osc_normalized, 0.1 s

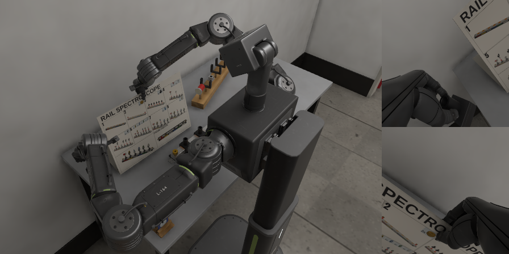R 522 66 281, -6 -4 -100, 97 -23 -5, 0, tips 12 32 104, 19 41 105, 4 44 104, -9 36 47, -18 35 43. L 443 394 229, 1 1 -100, -100 0 -1, 9, tips 15 -23 104, 14 -52 106, 5 -38 52, -8 -36 47, -18 -35 43. Base. Camera -297 689 1113, 47 -53 -71, -75 -66 -1

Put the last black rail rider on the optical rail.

[0.075, -0.002, -0.026, 0.001, 0.051, 0.007, 0.99, 0.000, 0.000, 0.000, 0.000, 0.000, 0.000, 0.000, 0.000, 0.000, 0.000, 0.000, 0.000, 0.000, 0.000, 0.000, 0.000, 0.000, 0.000, 0.000, 0.000, 0.000, 1.00, 0.000, 0.000, 0.000, 0.000, 0.000, 0.000, 0.000, 0.000, 0.000, 0.000, 0.000, 0.000, 0.000, 0.000, 0.000, 0.000, 0.000, 0.000]
